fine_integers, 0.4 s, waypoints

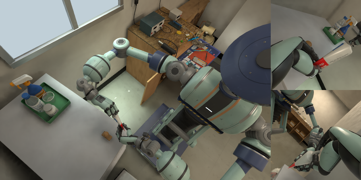R 414 -330 1043, 6 57 -82, -23 81 54, 2, tips 18 34 106, 19 56 108, 7 45 63, -10 43 56. L 412 -271 952, -41 -81 -41, -91 36 20, 7, tips 15 -35 125, 21 -57 126, 4 -56 125, -12 -53 122. Camera 557 -120 1785, -39 -27 -88, -68 72 8
41382,-33012,104267,-3056,28694,8808,187,1805,3366,10649,1859,5581,10791,650,4525,6251,-1018,4296,5573,41173,-27141,95179,12563,-16057,5595,688,1523,-3480,12491,2092,-5716,12559,355,-5619,12501,-1208,-5261,12233

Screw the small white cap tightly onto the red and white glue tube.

41393,-32752,103869,-3055,28702,8806,0,1819,3842,10398,1990,4958,10461,652,4450,6322,-1014,4218,5652,41167,-27140,95196,12532,-16050,5592,0,1719,-5281,11888,2019,-4333,11981,383,-5542,12500,-1180,-5009,12137
